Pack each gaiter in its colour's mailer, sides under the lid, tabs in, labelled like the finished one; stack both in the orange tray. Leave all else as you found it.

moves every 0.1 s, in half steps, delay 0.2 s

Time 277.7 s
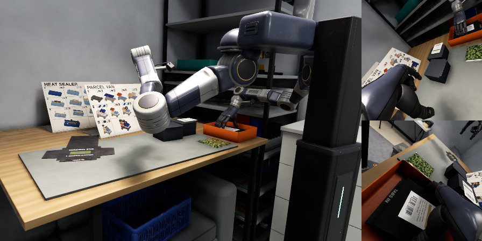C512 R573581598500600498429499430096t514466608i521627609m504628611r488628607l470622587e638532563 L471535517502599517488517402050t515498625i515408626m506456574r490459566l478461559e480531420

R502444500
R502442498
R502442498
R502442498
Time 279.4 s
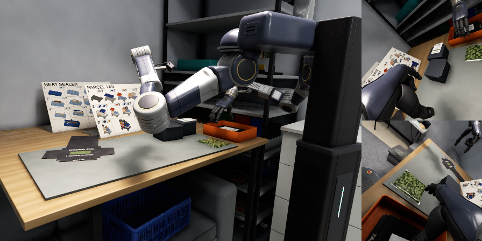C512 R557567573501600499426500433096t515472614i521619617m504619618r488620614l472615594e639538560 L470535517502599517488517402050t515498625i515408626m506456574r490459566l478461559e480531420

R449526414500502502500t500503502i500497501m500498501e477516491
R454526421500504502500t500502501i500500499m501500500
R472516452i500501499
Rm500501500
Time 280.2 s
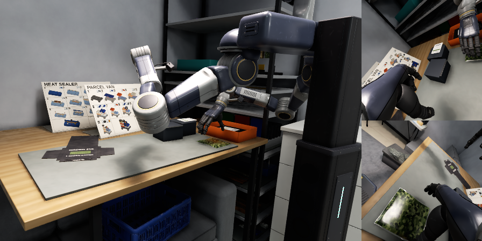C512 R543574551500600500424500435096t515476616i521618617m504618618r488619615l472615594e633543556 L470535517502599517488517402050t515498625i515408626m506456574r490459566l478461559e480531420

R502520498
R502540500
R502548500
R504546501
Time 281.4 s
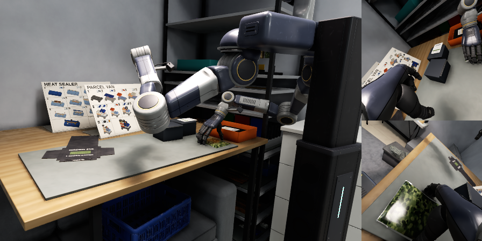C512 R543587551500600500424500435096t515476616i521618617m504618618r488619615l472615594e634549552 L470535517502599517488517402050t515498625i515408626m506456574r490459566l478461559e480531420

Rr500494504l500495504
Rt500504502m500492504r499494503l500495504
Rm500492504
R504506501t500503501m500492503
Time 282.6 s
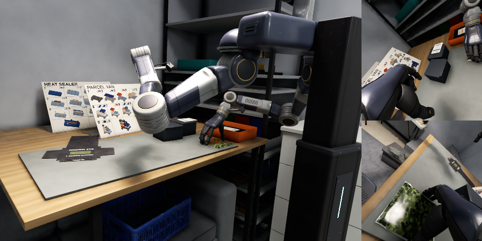C512 R546586547499600500424499435096t516481620i521608623m502613622r487608621l472602604e639551550 L470535517502599517488517402050t515498625i515408626m506456574r490459566l478461559e480531420

R536506459
R536506461
R534506462m503498501r499500500
R524506475
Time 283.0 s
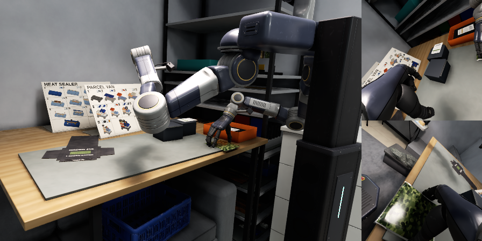C512 R553586539498600500423499436096t515481619i521608623m502612622r488608621l472602604e645555544 L470535517502599517488517402050t515498625i515408626m506456574r490459566l478461559e480531420

Rt499503501i500495502m503499501
Rt500501500i500498500m500499500
Rt500499500i500501500m499500500r501500500l500501500
Rt499498499i500503499m499502499r501502499l500502499
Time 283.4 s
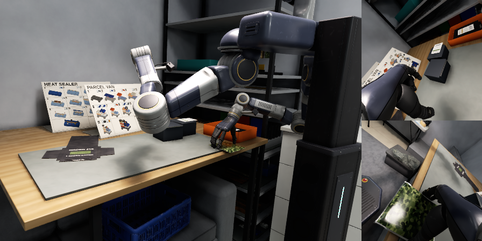C512 R556586535499600499423499436096t515481619i521608623m503613622r487608620l472602604e647557542 L470535517502599517488517402050t515498625i515408626m506456574r490459566l478461559e480531420

Rt501497498i500505497m500504497r501504498l500503498
Rt500496498i501508496m500505497r500505497l500504497
Rt499496498i500511493m501506496r500508495l501508494
Rt500499499i500509493m501503498l500513491
R502502498i500502497l499512491
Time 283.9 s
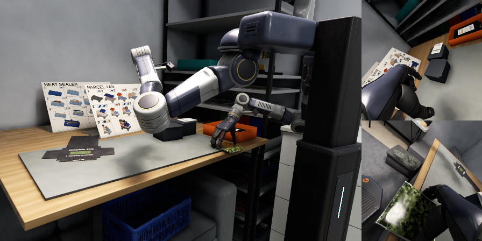C512 R556587535500600500424499435096t515477617i521615620m502617619r488613618l472603603e647557542 L471535517502599517488517402050t515498625i515408626m506456574r490459566l478461559e480531420

Ri500499500m501499500
R505500497i500498502
R519496480498500498500
R534494462497500495500i500499501e522504487
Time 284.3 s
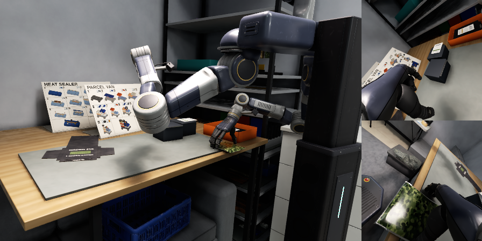C512 R556587535500600500424500435096t515476616i521619616m504619618r488618615l472613596e647557542 L470535517502599517488517402050t515498625i515408626m506456574r490459566l478461559e480531420

R541494455496500497500i500499500e527508482
R538498457496500497500
R524500473
R509500491
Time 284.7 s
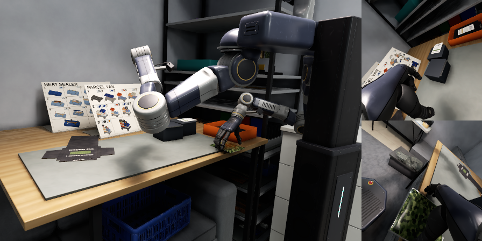C512 R563585527502600498424500435096t515476616i521618617m504618618r488618615l472613596e653559537 L470535517502599517488517402050t515498625i515408626m506456574r490459566l478461559e480531420

hold
hold
hold
hold
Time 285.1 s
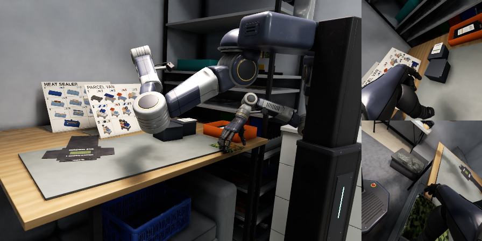C512 R565585525503600497424500435096t515476616i521618617m504618618r488618615l472613596e653559537 L470535517502599517488517402050t515498625i515408626m506456574r490459566l478461559e480531420

R504508501
R506514501
R506514501
R504512501
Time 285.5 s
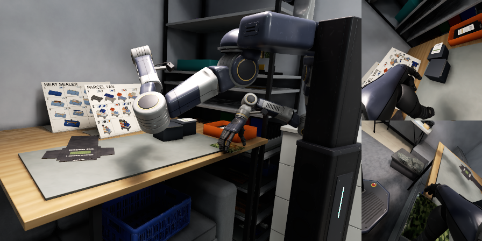C512 R565586525503600497424500435096t515476616i521618617m504618618r488618615l472613596e654560536 L470535517502599517488517402050t515498625i515408626m506456574r490459566l478461559e480531420

R504508501
hold
hold
Rt500501502i500496503m500497503r500496503l500496503
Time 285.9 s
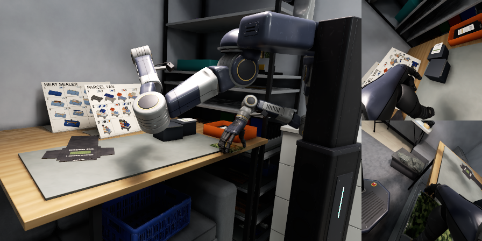C512 R566588526503600497424500435096t515476616i521618617m504618618r488618615l472614595e654560535 L470535517502599517488517402050t515498625i515408626m506456574r490459566l478461559e480531420

Rt500511506i500489507m500489507r500488507l500489508
Rt500512507i500488507m500489507r500488506
Rm500488505r500489504
R502504500t500498499i500496502m500499500r499500500
Rt499502499i500496501r500501500
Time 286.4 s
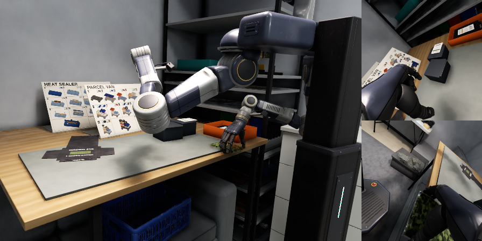C512 R566587525503600497424500435096t515481620i521610622m504610624r488609620l472603603e654560535 L470535517502599517488517402050t515498625i515408626m506456574r490459566l478461559e480531420

R504504501t499505500i500495501
R502498500t500507502i500495502m500497501
R502492498t501509503i500495502m500495502r500499500l500497502
R502490498
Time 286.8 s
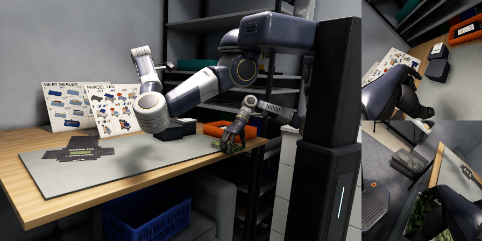C512 R566587526503600497424500435096t515480619i521608623m504610623r488610620l472603603e654560535 L470535517502599517488517402050t515498625i515408626m506456574r490459566l478461559e480531420

R502488498t499507502i499493502l500498501
R502476498
R504462499
R504458499
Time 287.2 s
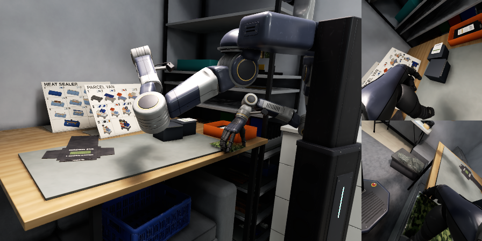C512 R566584526503600497424500435096t516483620i521610622m504609624r488610620l472600605e653559537 L470535517502599517488517402050t515498625i515408626m506456574r490459566l478461559e480531420

R502462498
R502478500
R502494498t497506501i501492503
hold
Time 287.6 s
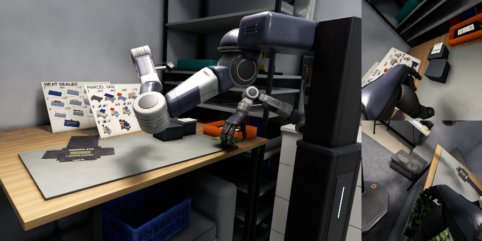C512 R566576526503600497424500435096t516483620i521610622m504609624r488610620l472600605e652557541 L470535517502599517488517402050t515498625i515408626m506456574r490459566l478461559e480531420

hold
hold
B500504500
B500512500
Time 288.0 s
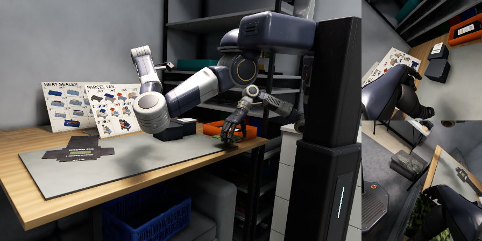C512 R566575525503600497424500435096t515483620i521610622m504610624r488610620l472600605e651557541 L470535517502599517488517402050t515498625i515408626m506456574r490459566l478461559e480531420

B499522500
B499530500
B499538500
B498544500
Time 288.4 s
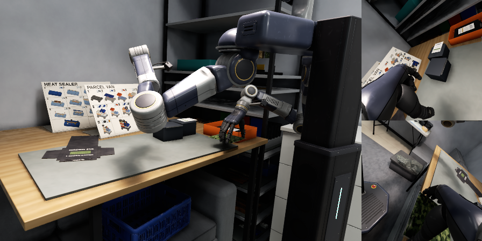C512 R561575523503600497424500435096t515483620i521610622m504610624r488610620l472600605e644557537 L466535515501599517488517402050t515498625i515408626m506456574r490459566l478461559e472531416

B498550500
B498554500
B498558500
Rt499506502i499492503r501498501 B497560500
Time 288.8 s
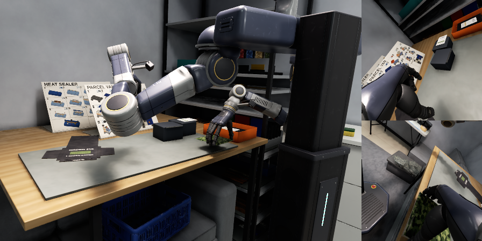C512 R543575512503600497424500435096t515483620i521610622m504610624r488610620l472600605e625557526 L447535504502599517488517402050t515498625i515408626m506456574r490459566l478461559e454531404

B498562500
B498562501
Ri500493503m500496501r500497501 B498561501
B497558500
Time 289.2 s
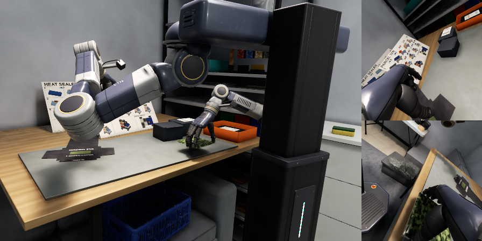C512 R519575498503600497424500435096t515482620i521610622m504609624r488610620l472600605e602557512 L424535490502599517488517402050t515498625i515408626m506456574r490459566l478461559e430531390

B498554500
B498549500
B498543500
B499536500
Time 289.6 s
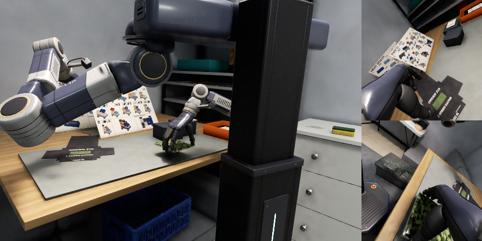C512 R497575485503600497424501435096t515482620i521610623m504609624r488610620l472600605e581557499 L402535476502598517489517402050t515498625i515408626m506456574r490459566l478461559e409531378

B499529500
B499521500
B500512500
hold
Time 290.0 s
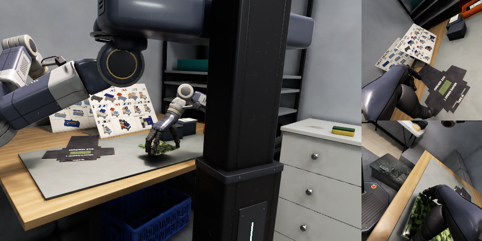C512 R484575477503600497424500435096t515482620i521610623m504609624r488610620l472600605e570557492 L389535469502598517488517402050t515498625i515408626m506456574r490459566l478461559e398531371

hold
hold
hold
Rt500507502r500496501
